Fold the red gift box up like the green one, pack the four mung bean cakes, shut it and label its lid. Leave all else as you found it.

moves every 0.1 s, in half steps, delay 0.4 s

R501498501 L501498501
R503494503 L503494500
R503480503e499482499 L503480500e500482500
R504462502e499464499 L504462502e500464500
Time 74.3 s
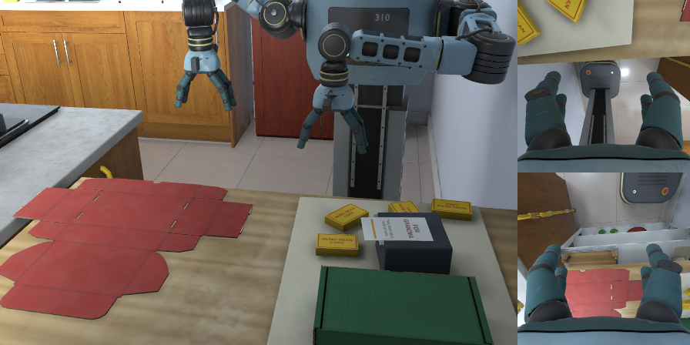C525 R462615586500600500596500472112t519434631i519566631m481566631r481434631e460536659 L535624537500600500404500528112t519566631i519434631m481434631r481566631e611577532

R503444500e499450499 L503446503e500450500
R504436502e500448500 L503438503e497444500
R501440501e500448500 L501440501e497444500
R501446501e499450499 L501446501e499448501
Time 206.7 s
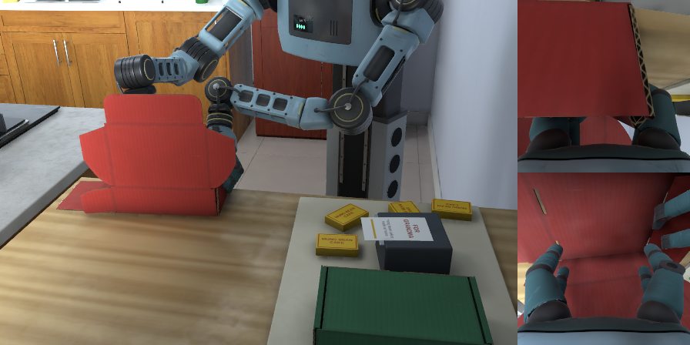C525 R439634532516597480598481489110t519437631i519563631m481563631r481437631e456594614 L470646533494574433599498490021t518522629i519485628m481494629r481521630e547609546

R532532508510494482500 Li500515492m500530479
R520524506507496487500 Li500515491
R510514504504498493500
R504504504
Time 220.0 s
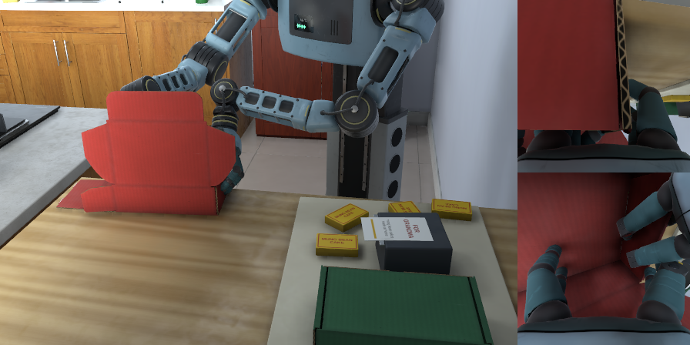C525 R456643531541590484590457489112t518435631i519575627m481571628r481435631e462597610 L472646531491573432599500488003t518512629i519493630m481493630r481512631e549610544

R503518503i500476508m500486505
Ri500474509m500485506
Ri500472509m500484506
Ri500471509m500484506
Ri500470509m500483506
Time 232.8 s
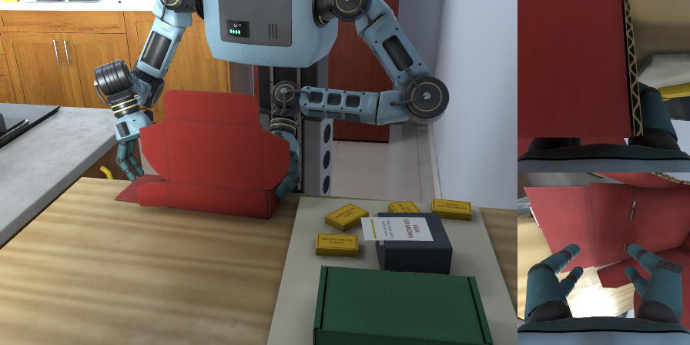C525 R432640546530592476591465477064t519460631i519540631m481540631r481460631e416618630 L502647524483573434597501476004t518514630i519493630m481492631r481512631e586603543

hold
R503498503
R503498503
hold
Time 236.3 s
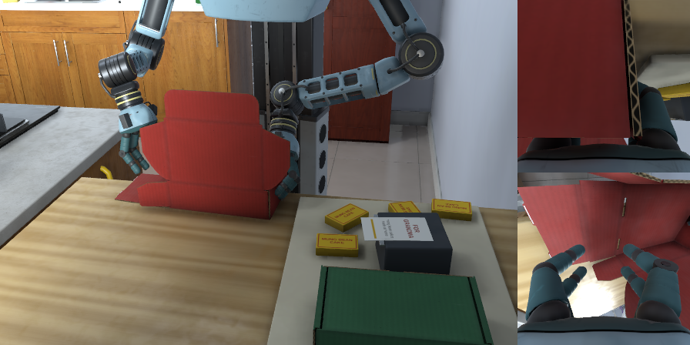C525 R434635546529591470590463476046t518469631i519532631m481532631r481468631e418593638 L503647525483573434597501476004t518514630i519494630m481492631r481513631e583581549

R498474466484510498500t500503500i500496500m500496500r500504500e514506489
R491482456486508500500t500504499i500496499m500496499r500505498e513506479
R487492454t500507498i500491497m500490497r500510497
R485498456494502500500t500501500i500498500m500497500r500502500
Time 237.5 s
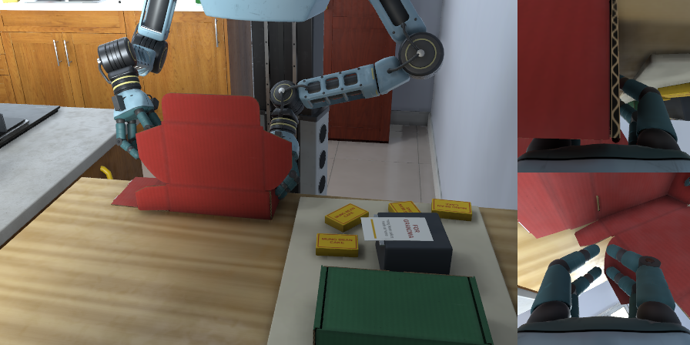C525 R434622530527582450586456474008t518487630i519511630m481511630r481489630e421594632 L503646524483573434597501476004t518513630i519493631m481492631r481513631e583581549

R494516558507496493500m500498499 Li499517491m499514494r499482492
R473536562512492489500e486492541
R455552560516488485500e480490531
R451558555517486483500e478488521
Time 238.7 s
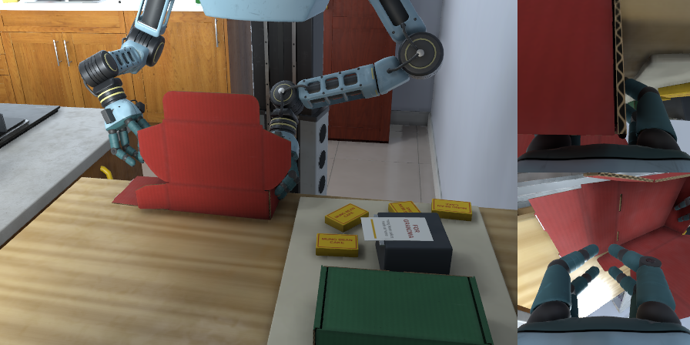C525 R427632547540583462583449475012t518486631i519514631m481515631r481485631e417592643 L502646524483573434597501476004t519513630i519492631m481492631r481512631e583581549

R460568464506494497500 L500474503507500499500t500503500i500497500m500497500r500503500
R456564442506494497500 L501448504514500497500t500505500i500495500m500495500r500505500
R461542413507494496500 L500418503527500491500t500518500i500478499m500478499r500517499
R468522392507494496500 L493402504538502488500t500527500i500469500m500469499r500526500
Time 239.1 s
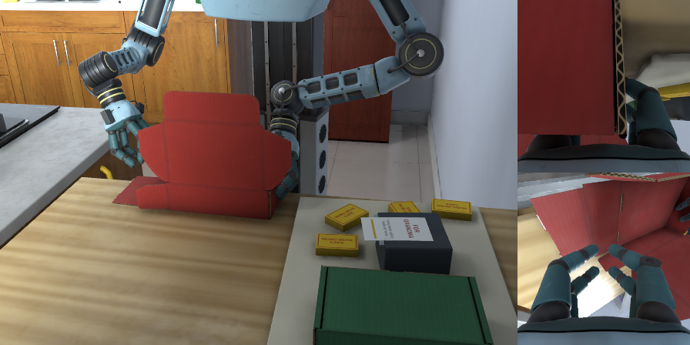C525 R426634547540584462583449475012t518486631i519514631m481515631r481485631e417592643 L503646525483573434597501476005t519513630i519492631m481492631r481513631e583581549

R473506376506494497500 L462416512547502485500t500520500i500474500m500475500r500521500
R479500376506494497500 L427446522553502486500i500485500
R498498397504494499500 L406484526547502488500t500502500
R523500420 L408516525538502491500
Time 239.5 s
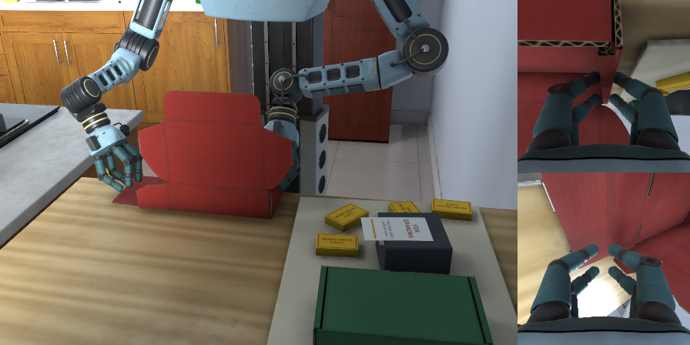C525 R418645537544584467582448477012t518486631i519514631m481515631r481485631e414591629 L503639525484578440597501476019t519520631i519485631m481485631r481519631e585578546

R553500449500498500500 L432548518527500494500
R571500473 L457570510518500496500
R568502504 L481580507511500497500
R550502527 L497580503
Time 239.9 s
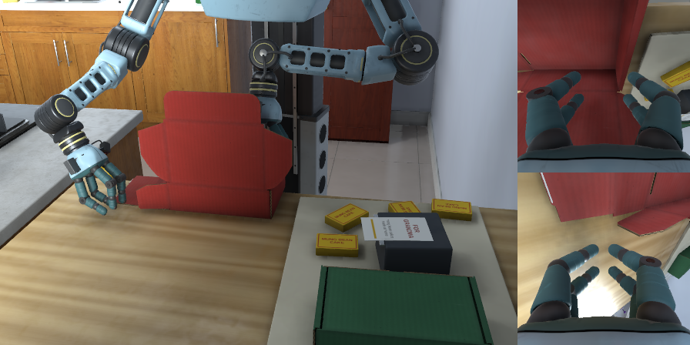C525 R415647518548583472581446478012t518486631i519514631m481515631r481485631e414583601 L495628527490592462597500475063t519540631i519461631m481461631r481538631e573580541

R529502533 L503566500
R512500524 L503552500
L501540501
L501534501
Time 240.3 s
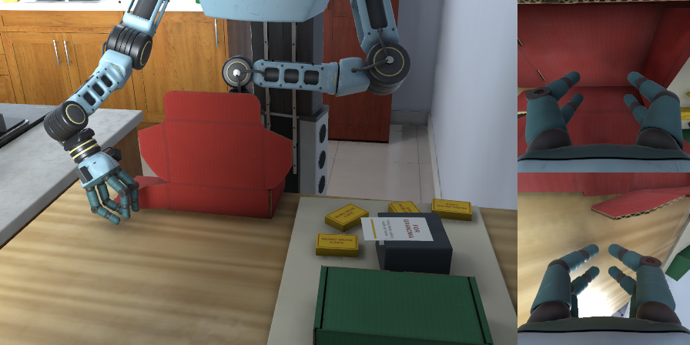C525 R424647509549583473581446479012t518486631i519514631m481515631r481485631e419581596 L483638530495598478597500475064t519540631i519460631m481460631r481539631e562585542

L501522501
hold
hold
L504516502t500499501i500498501
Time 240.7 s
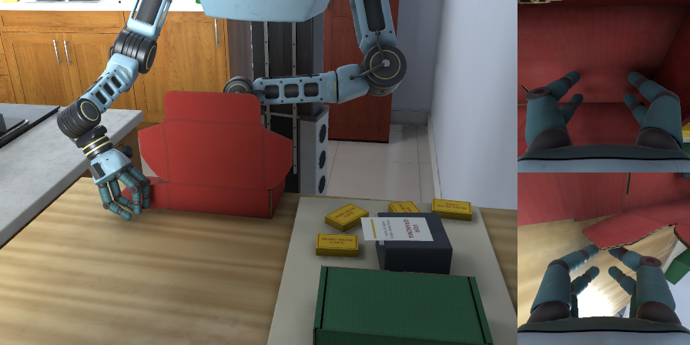C525 R429648514548583473581446479012t518486631i519514631m481515631r481485631e419585602 L483649530495598480597500475064t519540631i519460631m481460631r481539631e561586544

hold
Lt500498501
hold
Lt500498501i500497501
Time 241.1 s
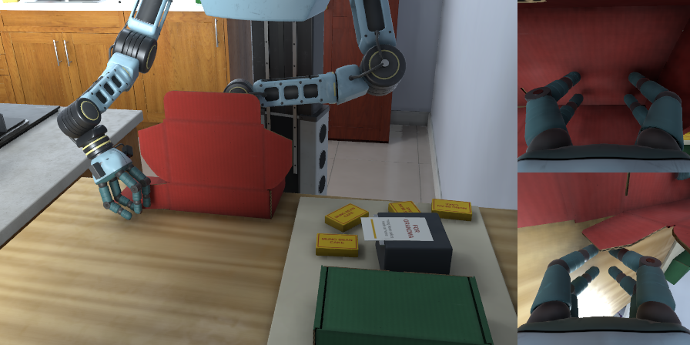C525 R429648514548583473581446479012t518486631i519514631m481515631r481485631e419585601 L483651530495598480597500475064t519541630i519461630m481460631r481539631e561586544

R500498500
hold
Lt500498501
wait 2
R503502506500498500500t500505500i500496500m500495500r500505500
R504504516 Li500497502
R505506526501496499500t500504500i500496500
R503506535t500504498i500493497m500493497r500507497
R502504542503496497500t500501500i500499500m500499500r500501500 Lt500498501
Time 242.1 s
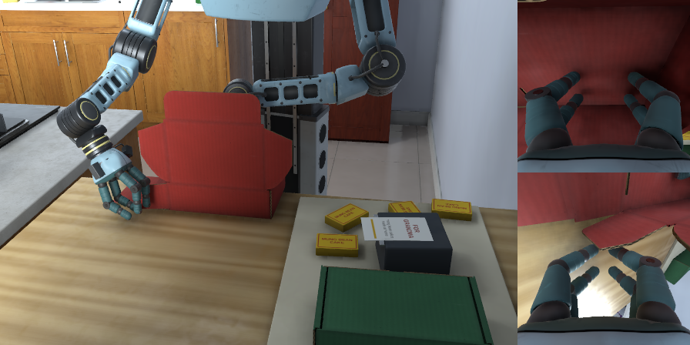C525 R429647514548583473581446479012t518486631i519514631m481515631r481485631e419585601 L483650530495598481597500475064t518540631i519460631m481460631r481539631e561586544

R502502551504496496500t500500501 Li500496501
R509500555502498493500t500499501
R520498558497500491500i500501501 Li500496500
R536500557493504490500i500501501
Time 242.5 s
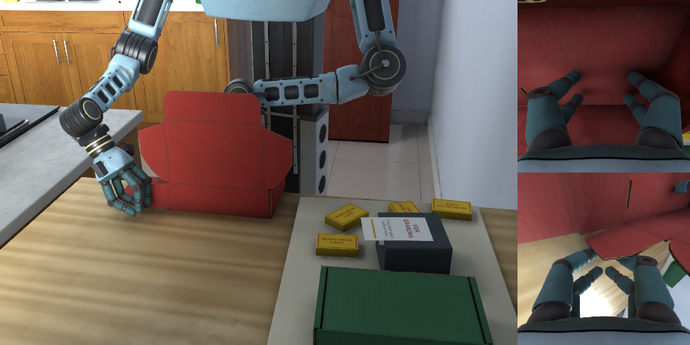C525 R429648517549583474582446480003t518491631i519510631m481510631r481491631e419587605 L483650530495598481597500475064t518540631i519461632m481460631r481539631e561586544

R548500551490504487500
R561500541489506488500e532524566
R570500530486508491500e541522560 Lt501498501
R575500517485510495500 Li500495501
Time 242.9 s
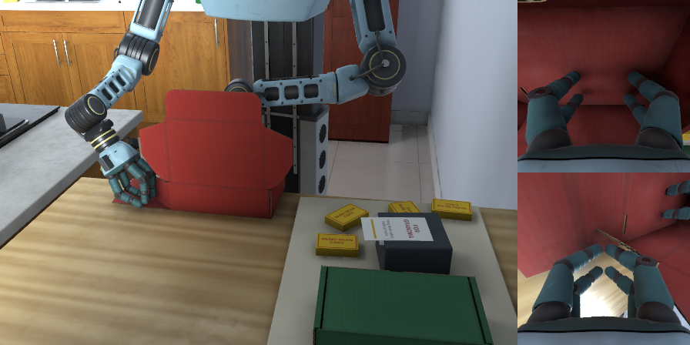C525 R431648528552581475580443481002t518491631i519509631m481509631r481491631e418590614 L483650530495598481597500475064t518540631i519461632m481460631r481539631e561586544

R575500506483512500500
R569500492486512503500i500501500 Li500495500
R561500480489510503500 Lt500498500
R549500473493506501500
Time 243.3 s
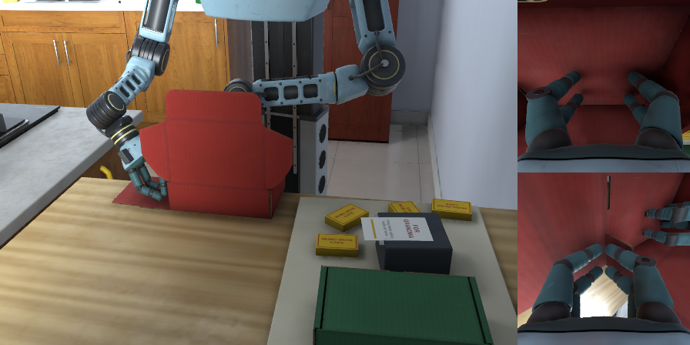C525 R442648535556576466575437482002t518491631i519509631m481509631r481491631e423595627 L483650530495598481597500475064t519540631i519461631m481460631r481539631e561586544

R537500470m500504502
R522500479
hold
Rm500503501
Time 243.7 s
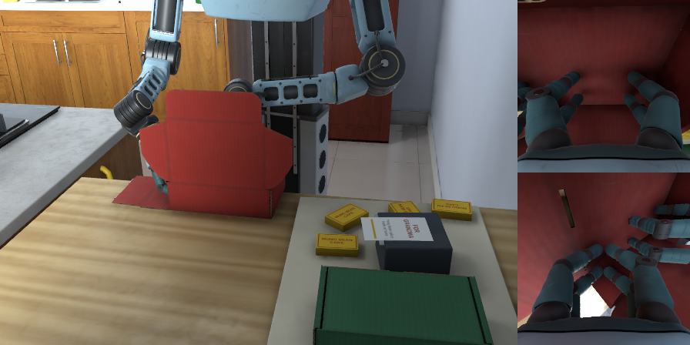C525 R454648533552573457575436482003t518491631i519510631m481507630r481491631e430597633 L483650530496598480597499475064t519540631i519460631m481460631r481539631e561586544

hold
hold
hold
Rm500501500
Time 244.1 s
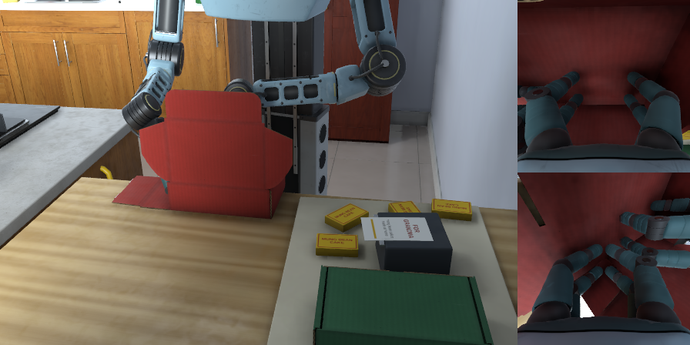C525 R458648530552573456575436482003t518491631i519510631m481510631r481491631e433597630 L483650530496598481597499475064t519539631i519460631m481460631r481539631e561586544

Lt500499500i500496501
Rm500499500
R496500501
R483500514
R465500528 Lt500499501
R448500533506496497500
R439500528511492497500
R432498513514488497500e462490472
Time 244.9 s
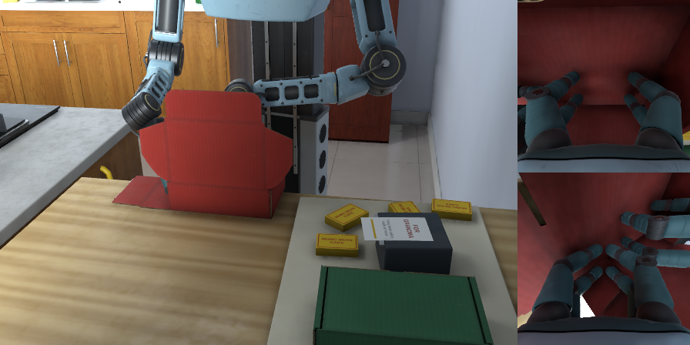C525 R458648530552573456575436482003t518491631i519510631m481511632r481491631e433597630 L483650530495598481597500475064t519540631i519460631m481460631r481539631e561586544

R431500503517486498500m500499499e461488460 Li500495501
R426496513514488500500e460488475
R421492534510492504500e459488506
R418488562505496509500
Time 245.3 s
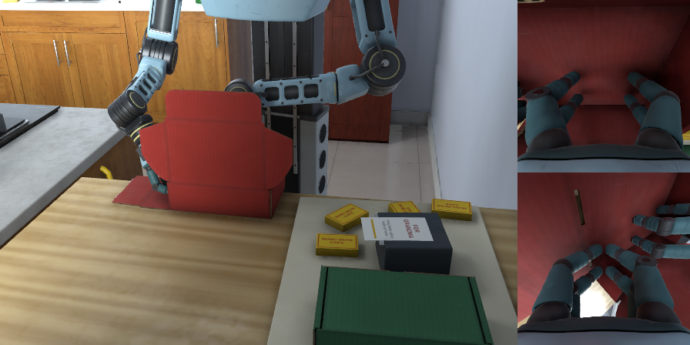C525 R448648536554574460575436482003t518491631i519510631m481510632r481491631e428596633 L483650530495598480597500475064t518540631i519460631m481460631r481539631e561586544

R419486583503500509500 Lt501499501
R434488599503500509500
R458492607501500507500
R490498614501500507500 Li500494501
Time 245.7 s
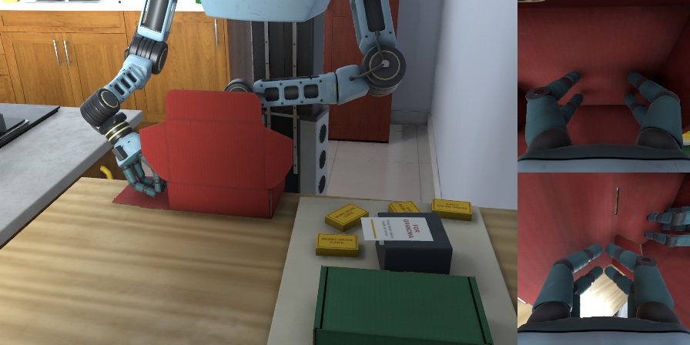C525 R435647539556577469576438482003t518491631i519510631m481509631r481491631e421594629 L483650530495598481597500475064t518540631i519460631m481460631r481539631e561586544

R517502622501500507500e517472619
R534502625503500509500e527464621
R541504618e533456612
R555504586501500504500e532464583 Lt500499501
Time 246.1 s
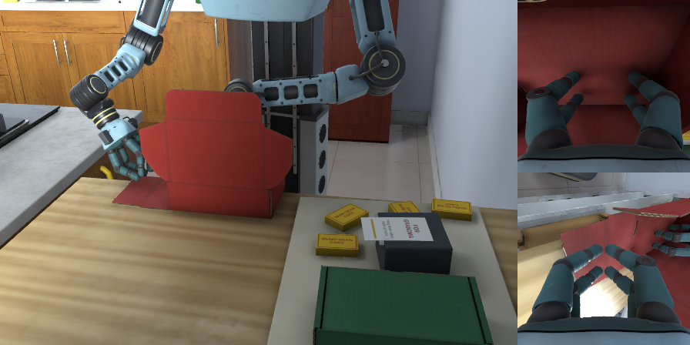C525 R424646554552580470579442481003t518491631i519510631m481509631r481491631e416591644 L483650530495598481597500475064t519540631i519461631m481460631r481539631e561586544

R567506547e533482549
R576506510501500501500e532502516
R574506485e530516494 Lt500499500i500493500
R550504463e519526471
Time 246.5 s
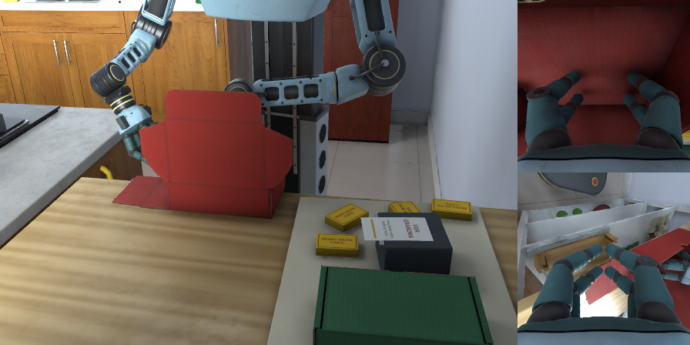C525 R428646576547583470582446480003t518491631i519510631m481509631r481491631e419585665 L483650530495598480597500475064t519540631i519460631m481460631r481539631e561586544

R522504448
R504502458
hold
hold
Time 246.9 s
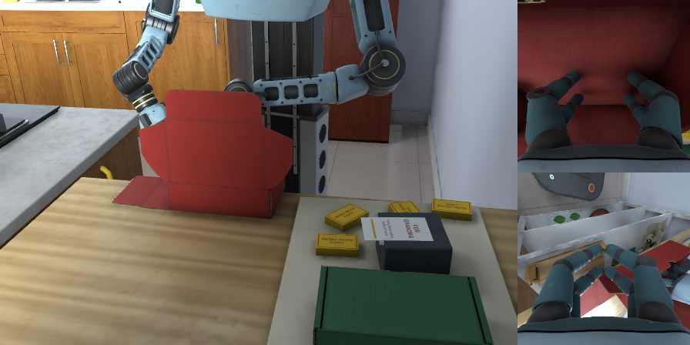C525 R442647581546584471583447480003t518491631i519510631m481509631r481491631e425584671 L483650530495598480597500475064t519540631i519460631m481460631r481539631e561586544

hold
hold
hold
R499502499
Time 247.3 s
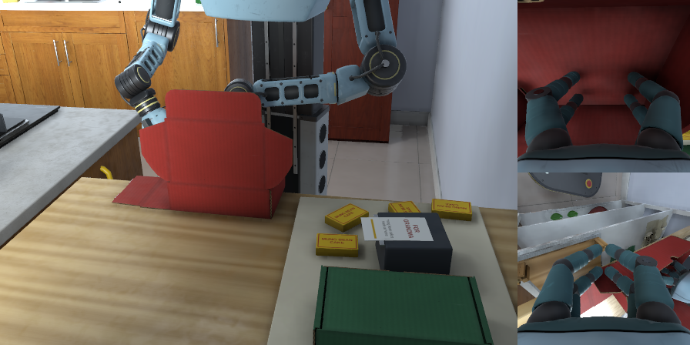C525 R443647574546584471582447480003t518491631i519510631m481509631r481491631e426588665 L483650530495598481597500475064t519540631i519460631m481460631r481539631e561586544

hold
R499502499
hold
Lt500500501
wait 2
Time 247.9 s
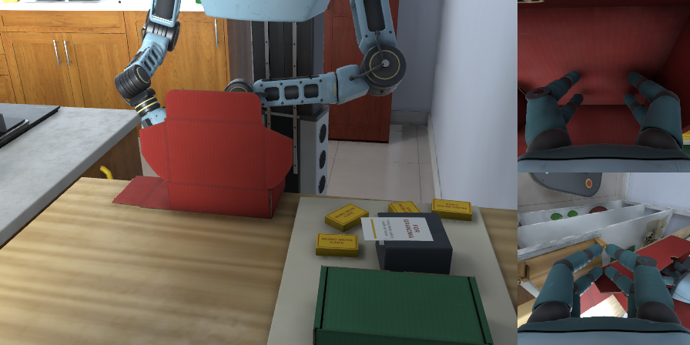C525 R443648574547584471582447480003t518491631i519510631m481509631r481491631e426588665 L483650530495598480597500475064t518540631i519460631m481460631r481539631e561586544

R497502491
R495504486
R492506477
R488506470500500497500 Lt501500500i500493500
R485504461
R484504454499500496500
R487502446499500493500
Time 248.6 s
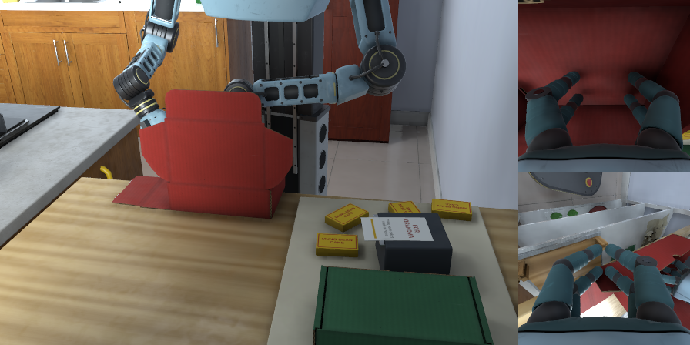C525 R443648573547583471582447480003t518491631i519510631m481509631r481491631e426588664 L483650530495598480597500475064t518540631i519460631m481460631r481539631e561587544

R497500439497500489500m500501501
R510498435499504487500
R523498434499510487500
R535498439502518487500e532518455 Lt500500501
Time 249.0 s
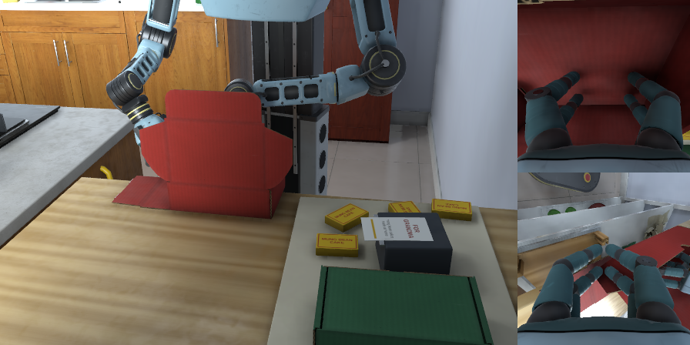C525 R440649567548583471581446480003t518491631i519510631m481509631r481491631e424591658 L483650530495598480597500475064t519540631i519460631m481460631r481539631e561586544

R547500444503524489500
R556500455503522492500
R562500466504514496500
R561500480504498499500
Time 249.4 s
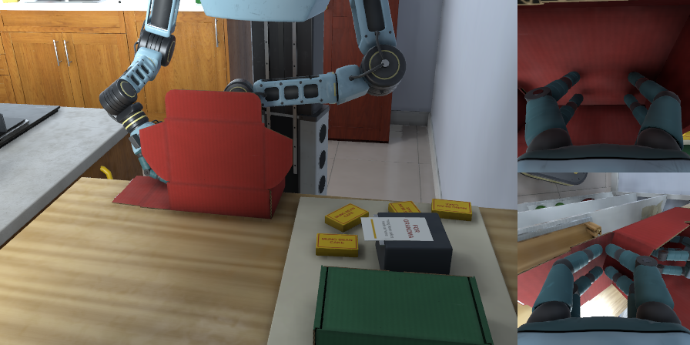C525 R442649554554578468576439478003t518491631i519510631m481509631r481491631e424594647 L483650530495598480597500475064t519540631i519460631m481460631r481539631e561586544

R557500493503484500500
R549500503501472499500
R541500508501468499500
R527500508500476500500i500502500
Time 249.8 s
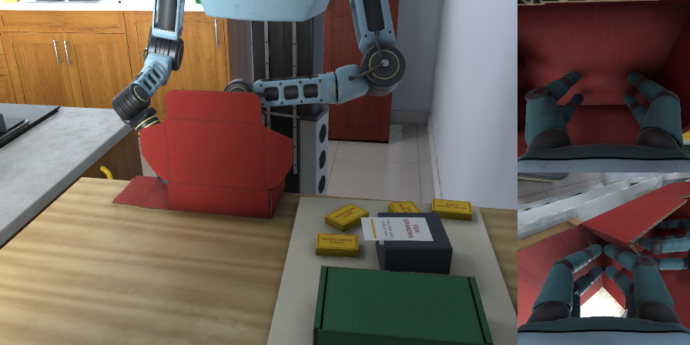C525 R452649547554576464570436468001t518491631i519508631m481510631r481491631e431596642 L483650530495598480597500475064t519540631i519460631m481460631r481539631e561586544

hold
hold
Ri500501501
hold
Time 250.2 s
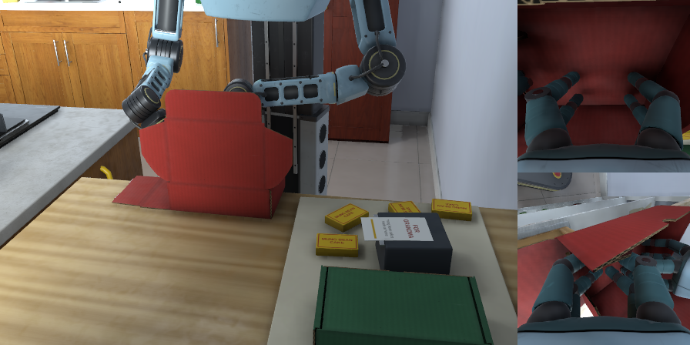C525 R461649547559576474574436479002t518491631i519509631m481510632r481491631e432597637 L483650530495598480597499475064t519540631i519460631m481460631r481539631e561586544

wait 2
Ri500499500
Li500494501
R497500500500502500500
R482498495500518500500i500499499
R463498491500532500500
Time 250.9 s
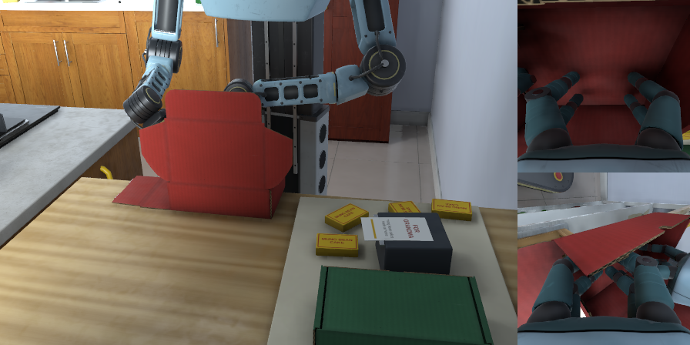C525 R462648547560576476574436481004t518491631i519511632m481510632r481491631e431597636 L483650530495598480597499475064t519540631i519460631m481460631r481539631e561586544

R448496495500536500500i500499499e511500529
R439496500497528500500
R438492510496512501500
R440492521494494503500
R441486531496482504500
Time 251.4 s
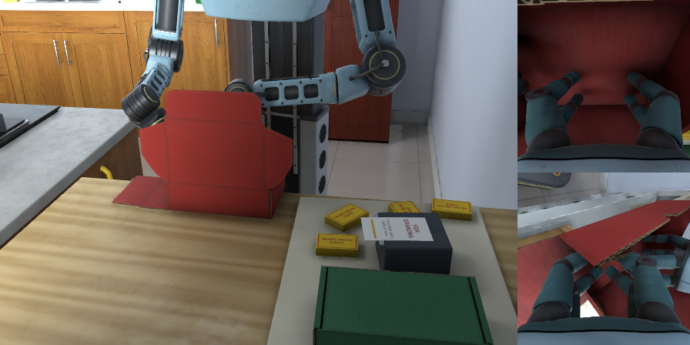C525 R459648547557576471572436475003t518491631i519510631m481510632r481491631e432597638 L483650530495598481597500475064t519540631i519460631m481460631r481539631e561586544

R440478538496476507500 Lt501501501
R423464535497480506500
R413456531 Li500493501
R433464517
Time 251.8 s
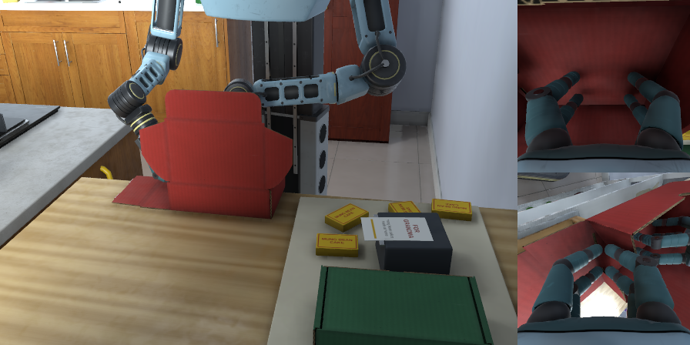C525 R447647549554576464571436470002t518491631i519509631m481510632r481491631e430596643 L483650530495598481597500475064t519540631i519460631m481460631r481539631e561586544

R466482508
hold
Li500492500
hold
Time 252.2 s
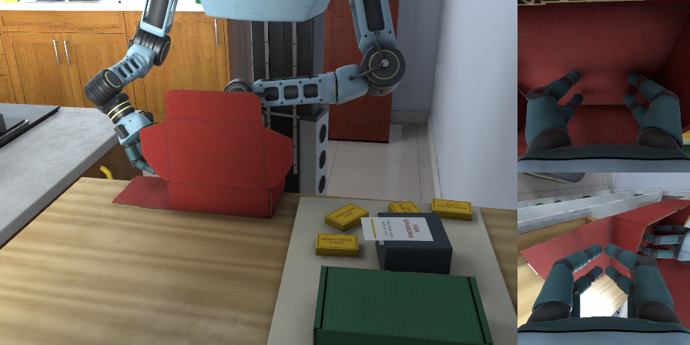C525 R435641554555577468575438479002t518491631i519509631m481510632r481491631e420593646 L483650530495598480597500475064t519540631i519460631m481460631r481539631e561586544

R500500500501504499500t500494500i500506500m500505499r500494500
R493500507503522494500t500482500i500518500m500517499r500482500e521504519
R484500512504542490500t500474500i500529500m500528499r500471500 Lt500501500
R480500517506556486500t500467500i500537500m500537500r500463500 Lt499500500
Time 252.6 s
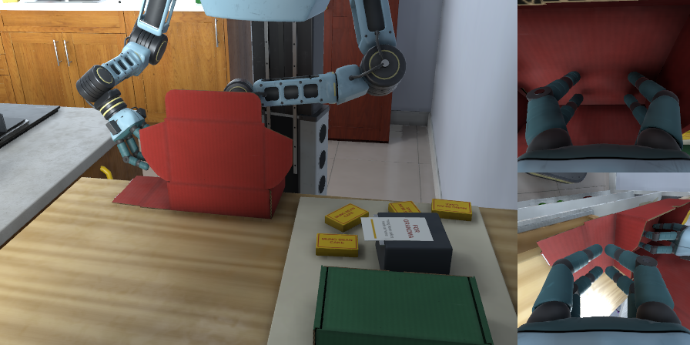C525 R430639556555577468575437479002t518491631i519509631m481510632r481491631e418592647 L483650530495598481597500475064t519540631i519460631m481460631r481539631e561586544

R478500518507562485500t500472500i500529500m500529500r500471500 Lt499500500i500492500
R478500518507564485500
R478500518507564485500r500492499
R478500518507562485500e566498537 Lt501500500
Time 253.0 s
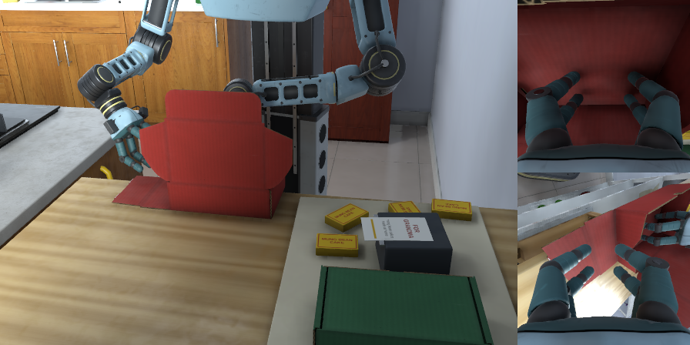C525 R428639557553576461568435466041t518471631i519528631m481528631r481472632e421592650 L483650530495598481597500475064t519540631i519460631m481460631r481539631e561586544

R478500515507562485500
R478500515507562485500m500501500
R480500517507562485500
R480500517507564485500
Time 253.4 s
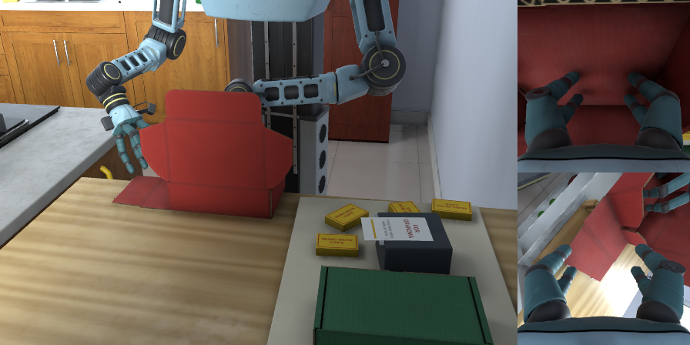C525 R424639560542573446543432441086t518448631i519551631m481551631r481449631e430592658 L483650530495598481597500475064t518540631i519460631m481460631r481539631e561586544

R481502515507564485500 Lt501500501
R487510510509562486500e585496491
R493516504509558486500
R499514501504540490500
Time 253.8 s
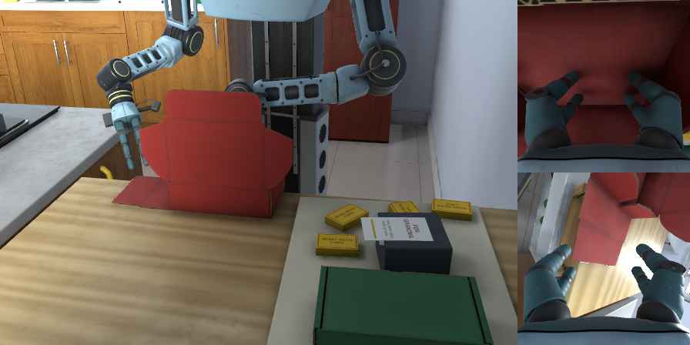C525 R420639563526572436510432427087t518448631i519551631m481552631r481448631e442591663 L483651530495598481597500475064t519540630i519460631m481460631r481539631e561586544

hold
R500502500501506499500 Lt500501501
Li500494501
hold
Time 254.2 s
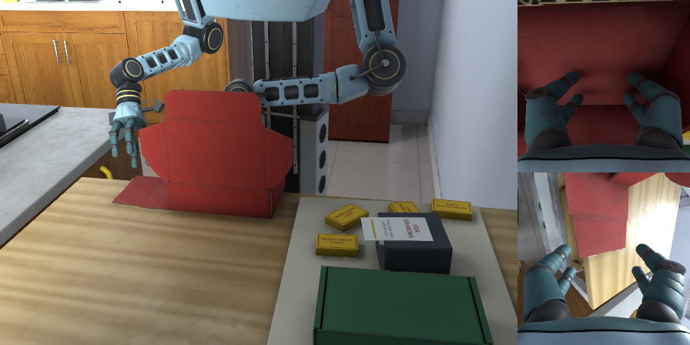C525 R417640564510574433480436426087t518448631i519551631m481552631r481448631e456590663 L483650530495598480597500474064t519540631i519460631m481460631r481539631e561586544

R500504497
R499522496
R499542493
R497552489
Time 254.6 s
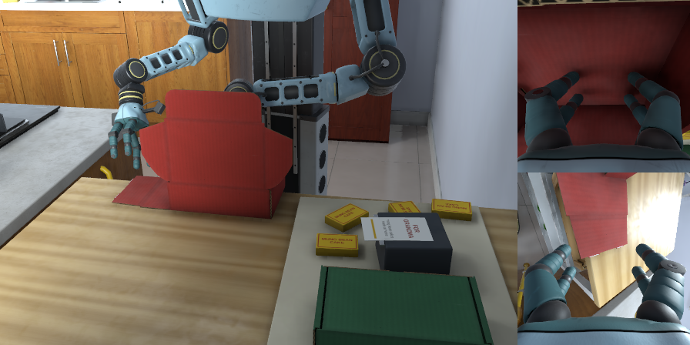C525 R417641565506574433471437428087t518448631i519551631m481552631r481448631e460590661 L483650530495598480597500475064t519540631i519460631m481460631r481539631e561586544

R496550484
R493536476 Li500494500
R492518469 Lt501501501
R491506464
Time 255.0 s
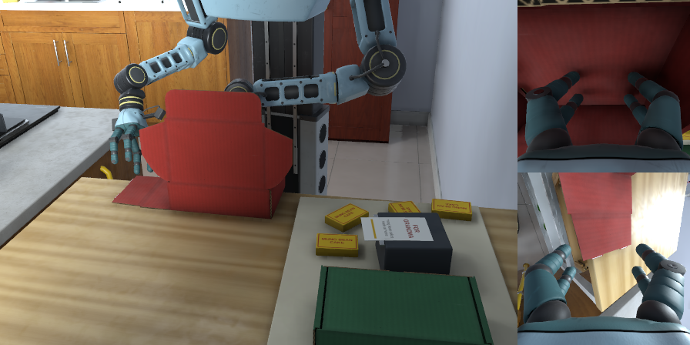C525 R417645564506574433471437428087t518448631i519551631m481552631r481448631e459591661 L483650530495598480597500475064t518540631i519460631m481460631r481539631e561586544

R491498464
R495488474
R497478489
R500468494e510500496
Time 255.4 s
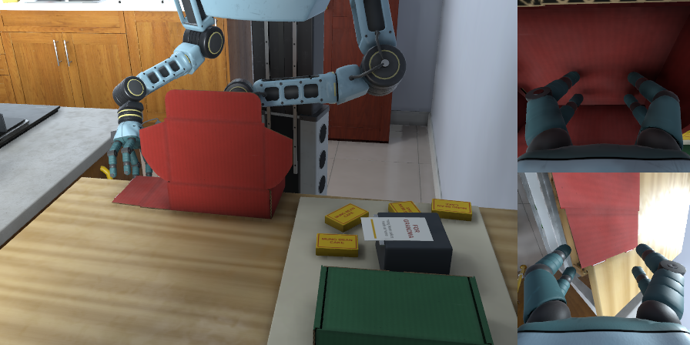C525 R416651560506574433471437428087t518448631i519551631m481552631r481448631e457593657 L483650530495598480597500475064t518540631i519460631m481460631r481539631e561586544

R502462496t500503500
R507450493500502500500
R516438490t500504500
R524428488501504501500
